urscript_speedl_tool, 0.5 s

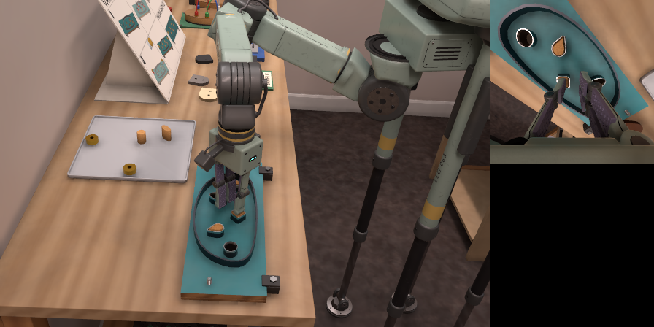R 12 634 719, 0 100 -1, -70 1 71, 24. Base. Camera 687, 3 60 80, 100 -6 0

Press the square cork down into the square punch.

speedl(in_tool([0.000, 0.001, 0.006, 0.00, 0.00, 0.00]), a=5)
rq_move(205)
set_base([0.000, 0.000, 0.000])
